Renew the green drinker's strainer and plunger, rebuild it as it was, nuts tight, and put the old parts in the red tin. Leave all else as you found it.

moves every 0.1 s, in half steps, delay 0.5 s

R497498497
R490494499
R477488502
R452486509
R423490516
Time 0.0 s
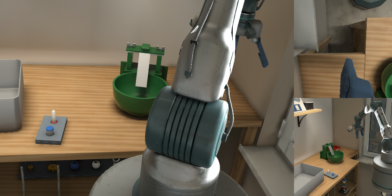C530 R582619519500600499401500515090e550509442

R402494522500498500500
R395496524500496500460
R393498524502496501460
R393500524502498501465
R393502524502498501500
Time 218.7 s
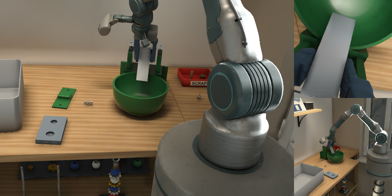C530 R508645576502595531400500504043e534519492

hold
hold
hold
hold
R501504498
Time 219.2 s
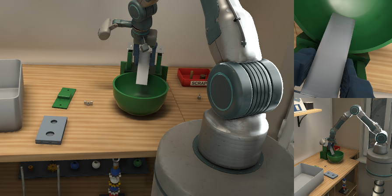C530 R508649576502594533400501505043e533520494

R501510498
R501512498
R503508497
R503504497
R503502497500500500510
R503500497500500500508
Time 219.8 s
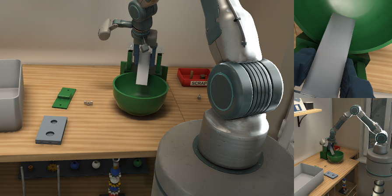C530 R508650576502594533400501505043e533521494

hold
hold
hold
hold
hold
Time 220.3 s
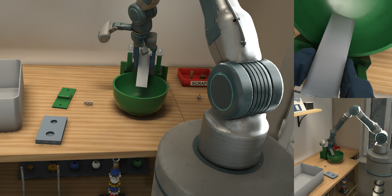C530 R508652576502594533400501505043e533522495

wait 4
R499484492
R496466486
R491440477
R486422467499496502500
R463428457496480502500
R434450454493464499495
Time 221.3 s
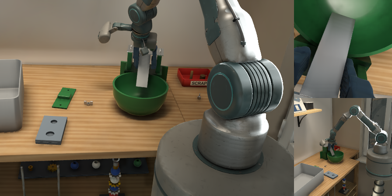C530 R508652576502594533400501505051e533522495

R413490457489450498500
R404524465487440497500
R404546470485432495500
R406554472484428494500
R407554473485426493500
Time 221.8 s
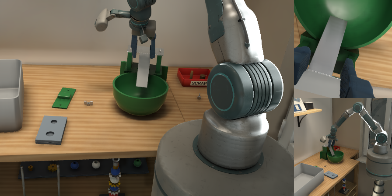C530 R503637569499595532400500499051e534513485

R408554472489424491500
R408554472491426489500
R411554471492430488500
R413556473493434489500
R416558475495442490500
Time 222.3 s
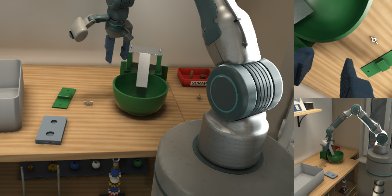C530 R478644560490598517417501445046e524520488

R426562479497456492500
R438564484500470494500
R462552489501484498500
R482534493
R497514497
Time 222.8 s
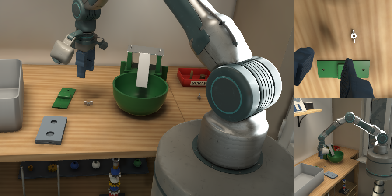C530 R453659554495600502470500405046e506539493

hold
hold
hold
R501510498
R503524500
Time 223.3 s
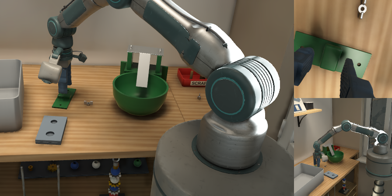C530 R439674550501600499495499400046e495557494

R503532503
R502526507
R503516505
R503504503
hold
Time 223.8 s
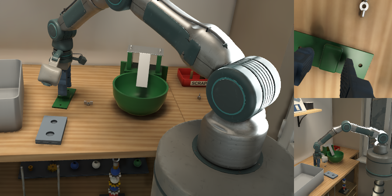C530 R439677550500600500494500400046e495558494

R501498498500500500476
hold
hold
hold
hold
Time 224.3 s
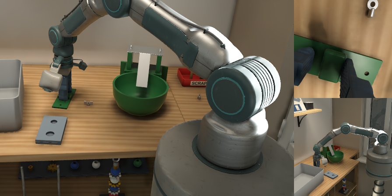C530 R439682552500600500494500400046e494564496

hold
R503482497
R504462498
R506430500502506501500
R511404502500516500500
R519390506500530500500
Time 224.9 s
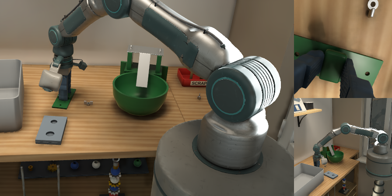C530 R439682552500600499494499400031e494564496

R528390511500540500500
R538394517500548500500
R550398522498554499500
R563408528498558499500
R573420531500560500500
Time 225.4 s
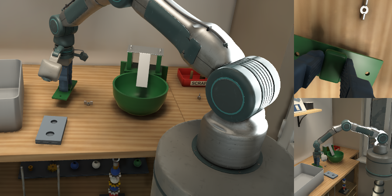C530 R440669552500600500488500401031e497554494

R582434536500560500500
R590444540500560500500
R595458542501562498500
R600468543500560497500
R600474543498558499500
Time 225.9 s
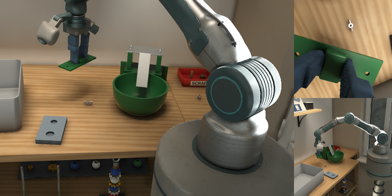C530 R450645557500600500449500414031e507537492

R600476546500554500500
R601480545501550498500
R601486545501544498500
R597498544501530498500
R588508539501516498500
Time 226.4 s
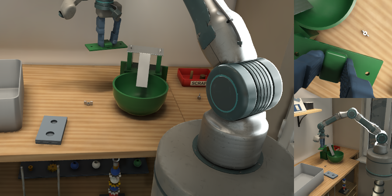C530 R473630568500600500410500456031e521528494

R557518523501508498500
R526522509
R508514499
hold
hold
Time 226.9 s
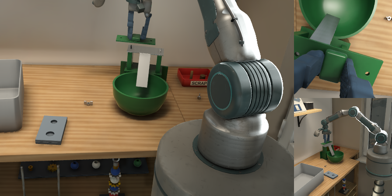C530 R502627582500600500400500503031e535527500

hold
R501504496
R501510496
R501514496
R501512496
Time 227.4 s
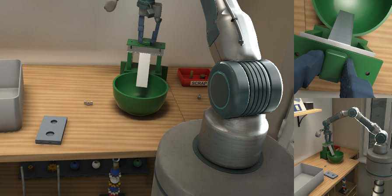C530 R510631586500600500400500507031e538529503

hold
hold
hold
R501500496
R501504496
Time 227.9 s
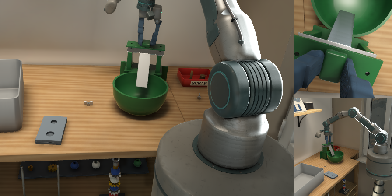C530 R510633586500600500400500507031e538529503

R503508497
R503508497
hold
R501500496500500500515
hold
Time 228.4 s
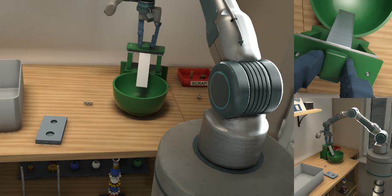C530 R510635586500600500400500507031e537530503

hold
R501498498
hold
hold
hold
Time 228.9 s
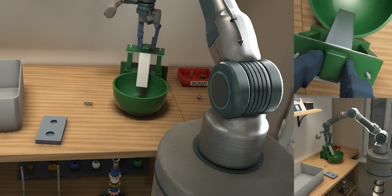C530 R510637585500600500400500507039e537531504

R498484499
R500468497
R519446493502496501500
R547436485500492500500
R579456478500478500500
R600488475500462500497
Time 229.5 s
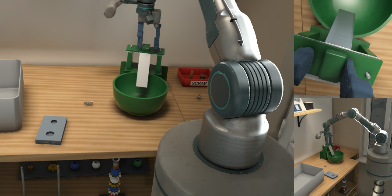C530 R510637585500600500400500507046e537531504

R609512475500448500500
R609522475500442500500
R606528472500438497500
R604534474500434497500
R597544475501432498500
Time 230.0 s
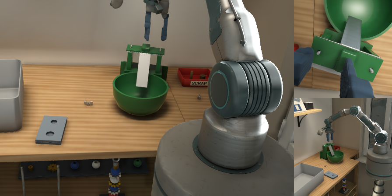C530 R516627584500600500400500502046e543523499

R593556477501432498500
R585568478500434497500
R574580482500438497500
R558590484500442497500
R546596487501448498500
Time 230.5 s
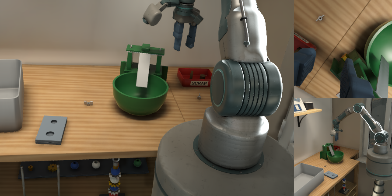C530 R545632577500600500413500451043e556517497

R530598489500460500500
R518592492500472500500
R508568497501486498500
R503542497
R500518497
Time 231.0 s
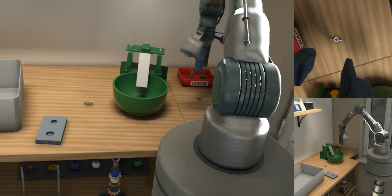C530 R568653572500600500462500408043e566524503

hold
hold
hold
hold
hold
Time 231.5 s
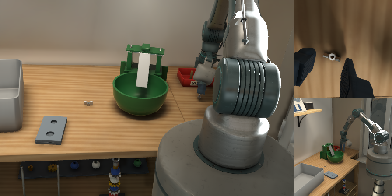C530 R573674571499600500484500401043e569536512

R498498499
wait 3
R500510500
R500524500
R502532501
R502528504
R500518503
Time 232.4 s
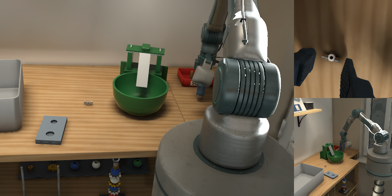C530 R573676571500600500483500401043e569536512

R500506500
hold
R501496498500500500482
hold
hold
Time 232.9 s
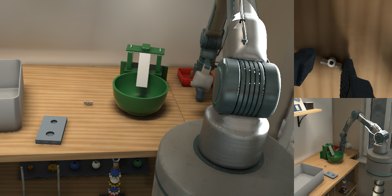C530 R573682572500600500483500401043e569541515

R500498497
hold
hold
R500498497500500500490
hold
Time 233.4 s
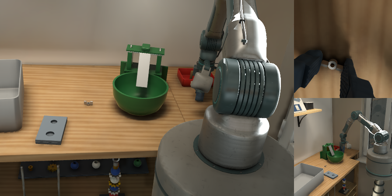C530 R573683572500600500483500401034e569542515

R500500497
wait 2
R500486497
R497470497
R490442499500506500500
R480420502500512500500
R466408505500518500500
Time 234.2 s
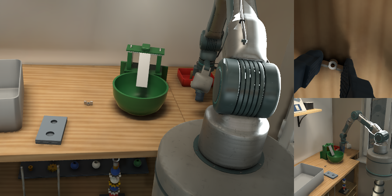C530 R573683572500600500483500401033e569542515

R457408508500524500500
R448410511500530500500
R440414512499532502500
R434418512499532502500
R431422512499534502500
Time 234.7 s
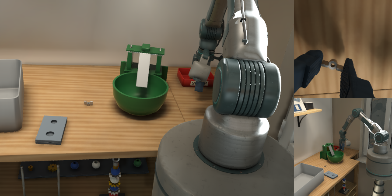C530 R571672572500600500479500402033e568535511

R430424514499534502500
R427428514502532501500
R426430513502530501500
R426432513500526500500
R425444514499518502500
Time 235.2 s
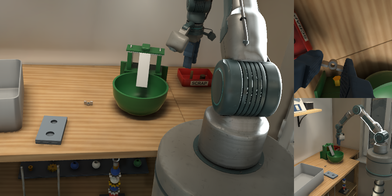C530 R554647576500600500450500413033e559523502

R429460513500512503500
R454488508
R480508502
R497512497
hold
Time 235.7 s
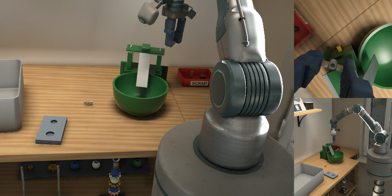C530 R534628580501600500428500431033e550519498

hold
hold
hold
hold
R504496498
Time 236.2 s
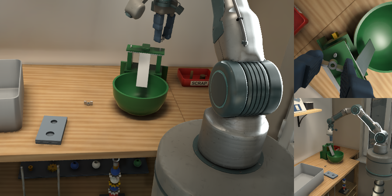C530 R525627582500600500425500433033e546521498

hold
R504496498
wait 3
R501510496
R501520496
R501528496
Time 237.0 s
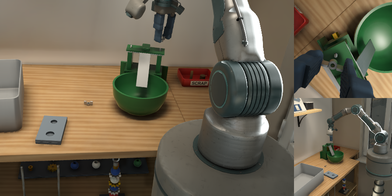C530 R526627582500600500425500433033e546521498

R503528497
R503526497
R503518497
R503510497
hold
hold
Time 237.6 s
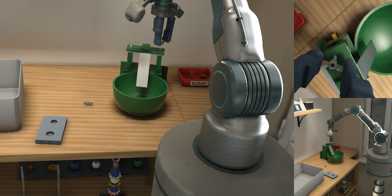C530 R525631582500600500425500433033e545522500

R500500503500544500500
R498498509500588500500
R498498511500604500500
R501498511500598500500
R502498507500562500500
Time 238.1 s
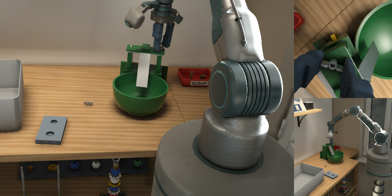C530 R525636582500600500425500433033e545524501

hold
R504498498500504500500
hold
R503498497500500500510
R503498497500500500506
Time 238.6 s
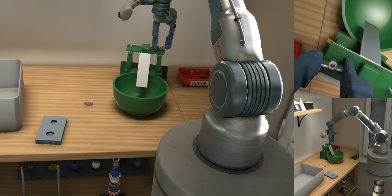C530 R524636584500600500400500496033e544526503

hold
hold
hold
R499492492
R496486483
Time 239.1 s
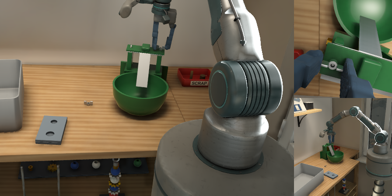C530 R524636585500600500400500506033e544526503

R495482472
R499484470
R511490496
R521496531
R519498548
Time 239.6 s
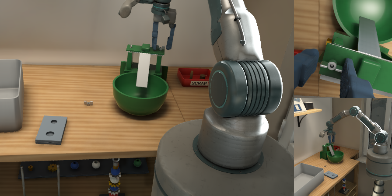C530 R524635584500600500400500506039e544526503

R515498547
R521498531
R534496513
R542496497
R543496484
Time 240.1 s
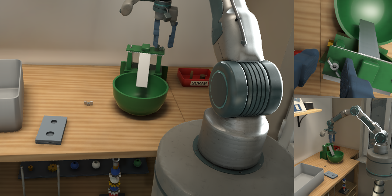C530 R526633584500600500400500506039e545524501

R529498467
R509496455
R499498449
R493496452
R482498463
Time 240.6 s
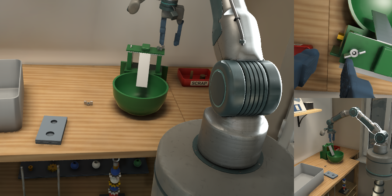C530 R532633591500600500400500506039e548529505

R467498480
R462498499
R463498513
R475498529
R492498540
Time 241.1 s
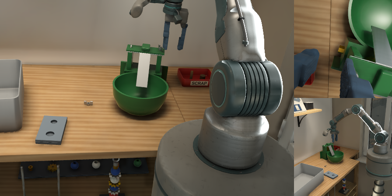C530 R534633579500600500400500506039e550521499

R504498548
R511498546
R522498530
R535496514
R542496497
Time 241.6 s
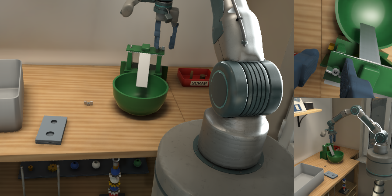C530 R526633582501600499400501506039e545523500

R543496484
R527496468
R509496455
R499498449
R493496452
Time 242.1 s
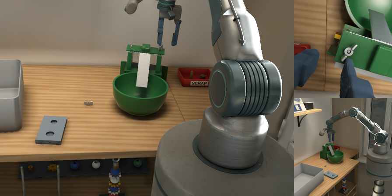C530 R530633591500600499400500506039e547529506

R482498463
R469498478
R462498499
R463498513
R477498530
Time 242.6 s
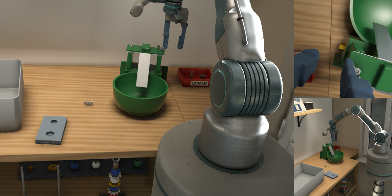C530 R535633581500600500400500506039e550522500

R492498540
R502498547
R509498545
R524498531
R537496516
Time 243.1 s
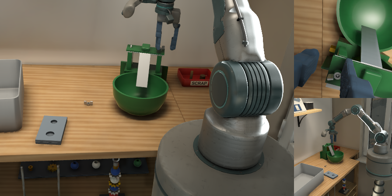C530 R526633580501600500400501506039e546521499

R544496498
R543496484
R526496467
R509496455
R499498449
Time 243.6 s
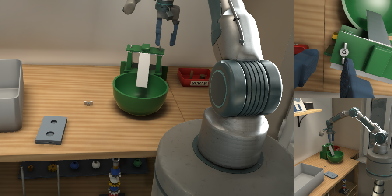C530 R528634590500600499400500506039e546529506

R493496452
R482498463
R467498480
R462498499
R461498514
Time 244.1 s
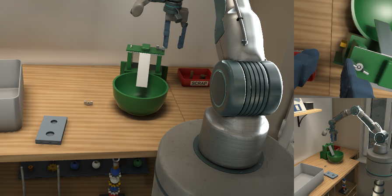C530 R535633584500600500400500506039e550524502

R475498532
R492498540
R503498545
R509498545
R524496531
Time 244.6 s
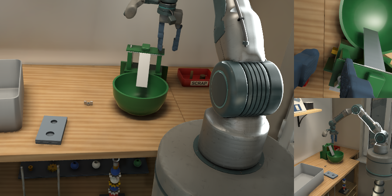C530 R528633578501600500400501506039e547521498

R537496516
R542496497
R543496484
R527496468
R509496455
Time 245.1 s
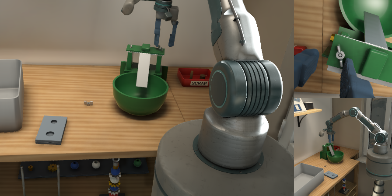C530 R527634590500600499400500506039e545529505

R499498449
R495496454
R486500464
R477498478
R483488486
